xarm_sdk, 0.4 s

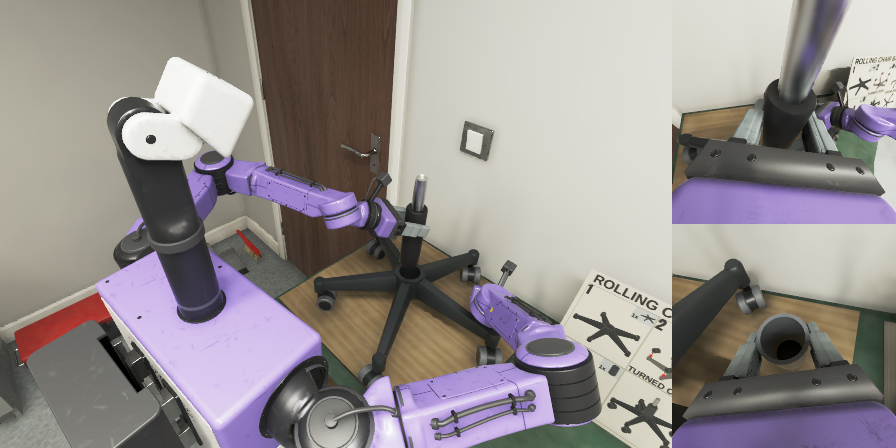R 690 -211 95, 73 24 -64, 31 -95 0, 63. L 580 -31 310, 79 -45 -41, -49 -87 0, 52. Base. Camera -94 -414 904, 57 55 -62, 68 -74 -3
right.set_servo_cartesian([690.1, -210.6, 94.5, 179.9, -50.1, 18.1])
right.set_gripper_position(572)
left.set_servo_cartesian([580.0, -30.7, 309.8, 180.0, -65.7, -29.3])
left.set_gripper_position(470)
base.move(0.0, 0.0, 0.0)

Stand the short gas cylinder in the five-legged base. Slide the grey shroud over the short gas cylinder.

right.set_servo_cartesian([689.7, -210.6, 94.3, 179.7, -50.0, 18.1])
right.set_gripper_position(484)
left.set_servo_cartesian([574.6, -35.1, 296.4, 179.8, -65.9, -29.3])
left.set_gripper_position(381)
base.move(-0.1, 0.0, 0.0)
